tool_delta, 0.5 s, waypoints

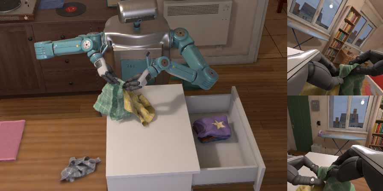R -151 1179 1493, 64 75 -14, -7 -13 -99, 0, tips 22 45 123, 22 57 127, 5 36 119. L -115 1205 1499, -95 31 -4, -5 0 100, 0, tips 16 -36 125, 21 -49 125, 5 -46 125. Base. Camera 1600, -1 65 76, 100 2 0

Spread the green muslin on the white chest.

R499502494t499531482i497468484m500500500 L500500500t503463480i497525487m500511493
